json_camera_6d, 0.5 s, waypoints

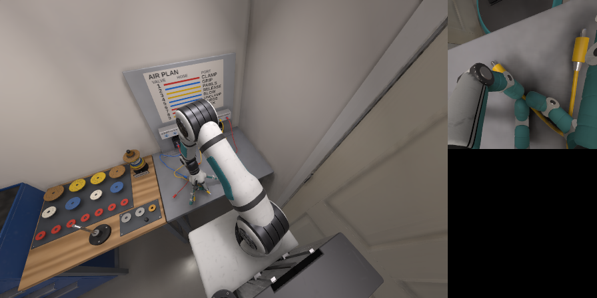R -124 251 927, 27 81 52, -63 -26 73, 7, tips 0 -11 132, 111 -36 131, 8 9 133, -7 9 133, -112 -37 129. Base. Camera 880, 0 -64 -77
{"arm": {"position": [-0.124, 0.251, 0.927], "rotation": [-0.732, 0.521, -0.439, -0.627, -0.264, 0.733], "gripper": 0.007, "thumb": [0.000, -0.011, 0.132], "index": [0.111, -0.036, 0.131], "middle": [0.008, 0.009, 0.133], "ring": [-0.007, 0.009, 0.133], "little": [-0.112, -0.037, 0.129]}, "base": [0.000, 0.000, 0.000]}

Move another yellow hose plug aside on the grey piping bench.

{"arm": {"position": [-0.125, 0.250, 0.926], "rotation": [-0.732, 0.520, -0.439, -0.627, -0.264, 0.733], "gripper": 0.025, "thumb": [0.000, -0.023, 0.133], "index": [0.113, -0.037, 0.129], "middle": [0.003, 0.021, 0.127], "ring": [-0.007, 0.021, 0.129], "little": [-0.113, -0.037, 0.129]}, "base": [0.000, 0.000, 0.000]}
